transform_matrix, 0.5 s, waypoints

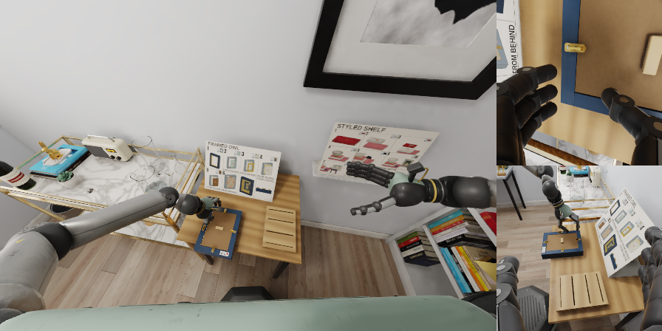R 399 -326 428, 30 89 -34, 95 -30 7, 126, tips 0 -75 145, 23 74 147, 0 74 147, -23 74 147. L 519 159 69, 33 -23 -92, -90 21 -38, 46, tips 0 33 145, 23 -31 146, 0 -31 147, -23 -31 147. Base. Camera 133 -4 843, 66 -2 -75, -3 -100 0
right matrix: 0.043 0.952 0.304 0.399 0.347 -0.300 0.889 -0.326 0.937 0.068 -0.343 0.428; gripper: 0.126; thumb: 0.000 -0.075 0.145; index: 0.023 0.074 0.147; middle: 0.000 0.074 0.147; ring: -0.023 0.074 0.147
left matrix: -0.281 -0.901 0.332 0.519 -0.950 0.213 -0.227 0.159 0.134 -0.379 -0.916 0.069; gripper: 0.046; thumb: 0.000 0.033 0.145; index: 0.023 -0.031 0.146; middle: 0.000 -0.031 0.147; ring: -0.023 -0.031 0.147
base: 0.000 0.000 0.000

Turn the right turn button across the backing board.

right matrix: 0.044 0.952 0.304 0.398 0.348 -0.300 0.888 -0.326 0.936 0.067 -0.344 0.429
left matrix: -0.283 -0.901 0.329 0.480 -0.950 0.214 -0.229 0.215 0.136 -0.377 -0.916 0.053; thumb: 0.000 0.032 0.145; index: 0.023 -0.031 0.147; ring: -0.023 -0.032 0.146
